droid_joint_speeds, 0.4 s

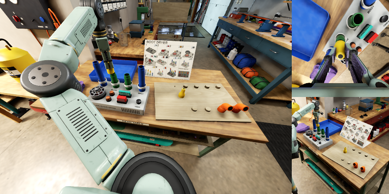R joints -64 114 81 59 74 109 58, 738 316 237, 0 0 -100, -84 -54 0, 24. Torso joints 608. Base. Camera 235 12 519, 69 11 -72, 16 -99 0

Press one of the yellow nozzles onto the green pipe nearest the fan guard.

[-0.02, -0.05, 0.02, 0.10, 0.01, -0.06, -0.07, 0.86, 0.000, 0.000, 0.000, 0.000]
